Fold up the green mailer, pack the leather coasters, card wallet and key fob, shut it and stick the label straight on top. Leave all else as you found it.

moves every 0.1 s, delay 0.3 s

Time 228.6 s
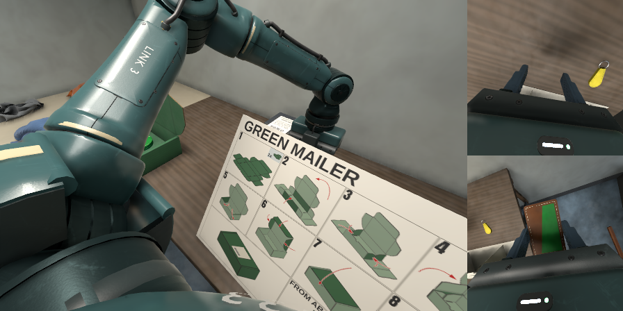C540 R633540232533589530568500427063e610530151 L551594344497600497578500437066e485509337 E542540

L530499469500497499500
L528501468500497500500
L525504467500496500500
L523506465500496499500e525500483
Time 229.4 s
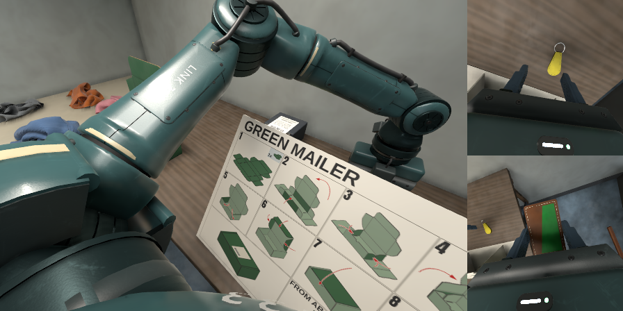C540 R633540232533589530568500427063e610530151 L575595317498600498584500446066e506514329 E542540

hold
hold
L496511506499499500500
L493522510499498500500
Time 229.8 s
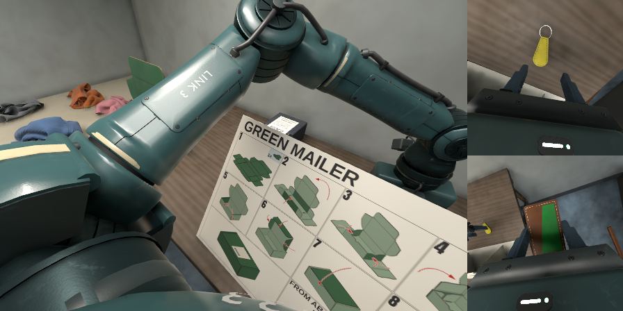C540 R633540232533589531568500427063e610530151 L579597308499600499586500449066e512515324 E542540

L493530508
L497530503500498500500
L499526500e506512499
L500520501e506509498
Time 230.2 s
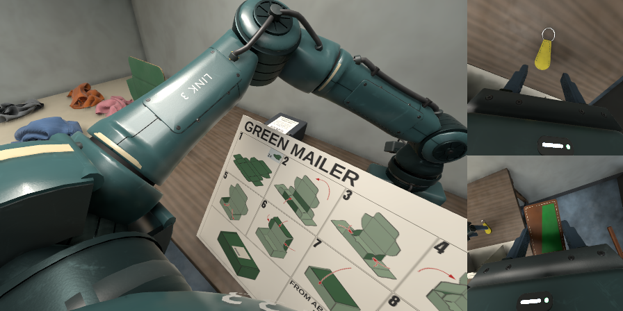C540 R633540232533589531568500427063e610530151 L578602310499600498587500450066e511517326 E542540

L500511500e503505499
L500504500
hold
hold
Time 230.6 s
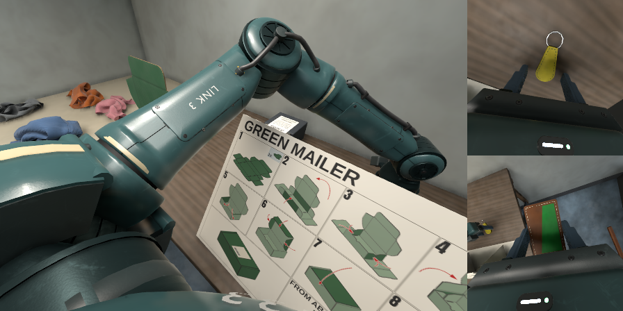C540 R633540232533589530568500427063e610530151 L577612311499600498587500452066e513522326 E542540

L500500500500500500465
hold
hold
hold
hold
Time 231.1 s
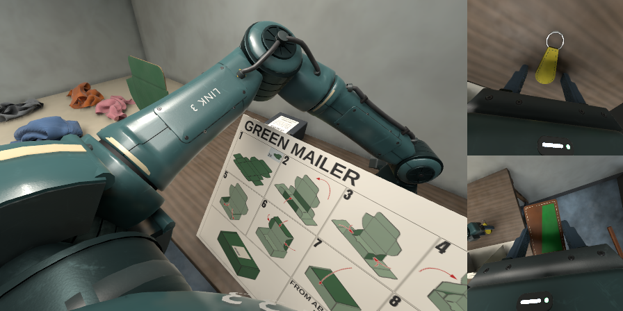C540 R633540232533589531568500427063e610530151 L577613311499600498587500452066e513523326 E542540

hold
hold
hold
L502489502500500500493
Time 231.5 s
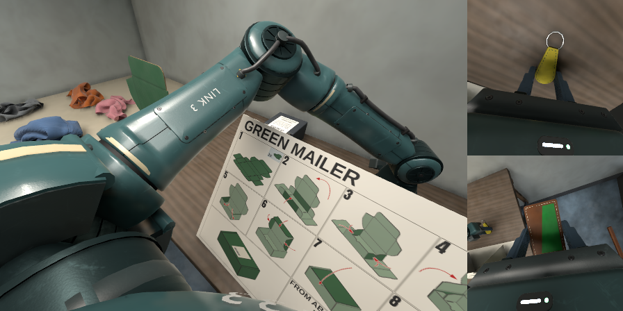C540 R633540232533589531568500427063e610530151 L577613311499600498587500452037e513523326 E542540

L504470505500500500504
L506455508
L507451509e494479496
L506451511500501500500e494478495
L504452512
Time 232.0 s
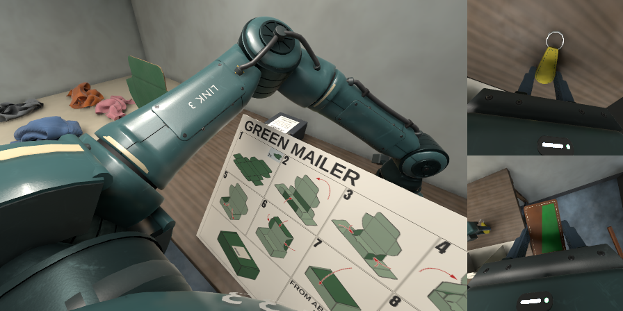C540 R633540232533589530568500427063e610530151 L578608311499600498587500452036e512520326 E542540

L498455518500502500500
L489461525500503500500
L481471531500503500500
L473482536500503500500e473491514
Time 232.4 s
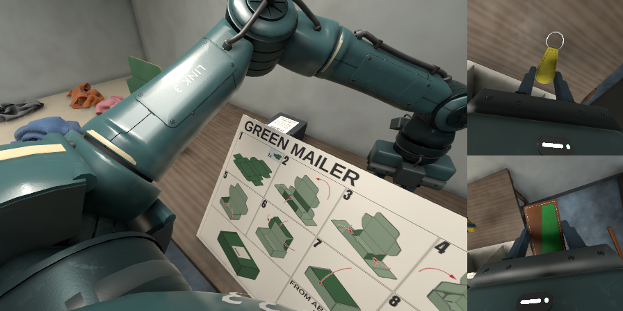C540 R633540232533589531568500427063e610530151 L580588316500600498587499451036e509512325 E542540

L468491537500503501500e469494515
L465495536501503500500e467497516
L464498534501503500500e465500516
L462499533500503500500e465500514
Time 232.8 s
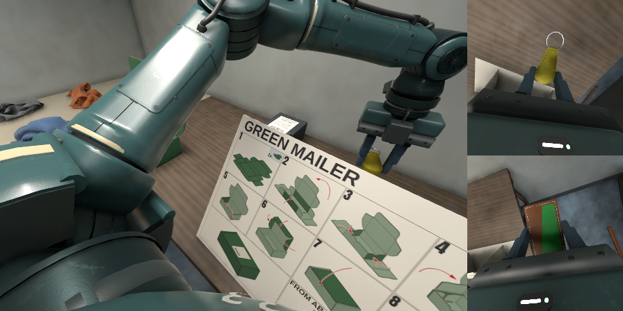C540 R633540232533589531568500427063e610530151 L573575328500600498585499447036e499508330 E542540

L461501531500503501500e465501512
L460502529500503501500e464503511
L459502529500503500500e463504509
L458502529500504500500e462506508
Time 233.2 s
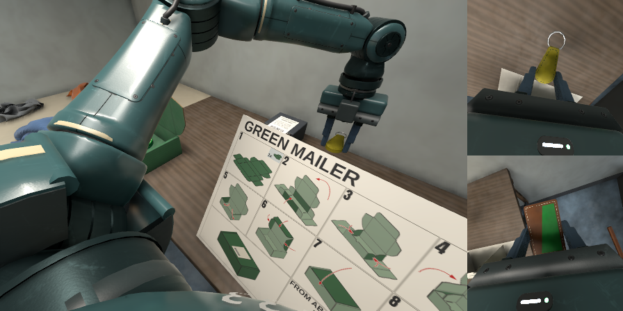C540 R633540232533589531568500427063e610530151 L558573343500600498582499443036e485507336 E542540

L458503527e461514509
L458503527501503501500
L458504528501503501500
L458503528500503500500
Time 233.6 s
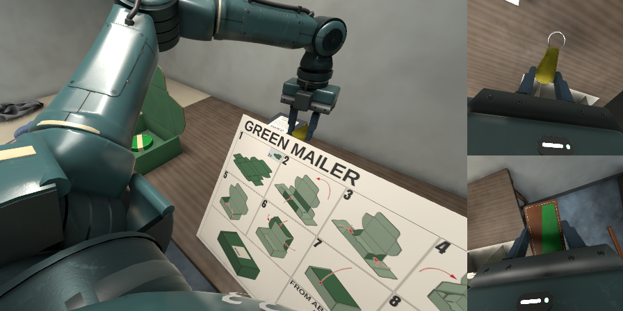C540 R633540232533589531568500427063e610530151 L541574355500600498579499439036e469509341 E542540

L458503528500503500500
L458503528501503500500
L467502521501503501500e478513500
L483501510
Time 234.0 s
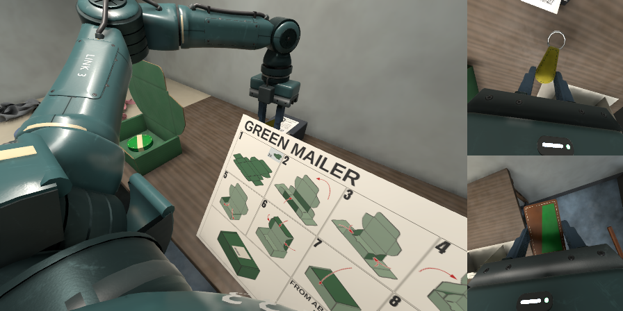C540 R633540232533589531568500427063e610530151 L524575367499600498577499436036e453515343 E542540

hold
hold
hold
hold
